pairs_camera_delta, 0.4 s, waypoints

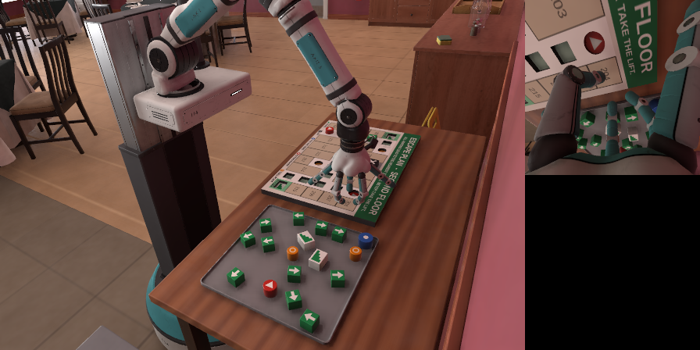R 240 53 1014, 9 82 56, -21 56 -80, 45, tips 0 -31 147, 113 -36 129, 18 24 146, -18 25 146, -108 -36 133. Base. Camera 689, -9 -83 -55

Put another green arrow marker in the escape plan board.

position x=-38 y=+56 z=-72 rotation rx=+0.7 ry=+13.6 rz=+9.3 grip=+1 thumb thumb_x=+0 thumb_y=+0 thumb_z=+0 index index_x=-1 index_y=+0 index_z=+1 middle middle_x=+1 middle_y=+0 middle_z=+0 ring ring_x=+0 ring_y=+0 ring_z=+0 little little_x=-4 little_y=-1 little_z=-4 | base forward=+0 left=+0 turn_left=+0.0
